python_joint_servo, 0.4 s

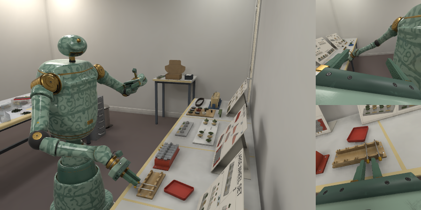R joints 33 43 -42 81 17 -35 -121, 631 -352 831, 85 0 -53, 0 -100 0, 19. L joints 32 50 -19 125 -69 70 -87, 361 107 1157, -10 -99 -7, -96 11 -25, 110. Torso joints 342. Base. Camera 1032 -1188 1469, -32 90 -28, 94 33 -1
right.servo_j([0.575, 0.748, -0.739, 1.413, 0.297, -0.606, -2.112])
right.gripper.move(0.019)
left.servo_j([0.560, 0.867, -0.331, 2.178, -1.211, 1.218, -1.515])
left.gripper.move(0.110)
torso.move(0.342)
base.move(0.000, 0.000, 0.000)

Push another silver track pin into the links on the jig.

right.servo_j([0.570, 0.736, -0.739, 1.390, 0.275, -0.585, -2.111])
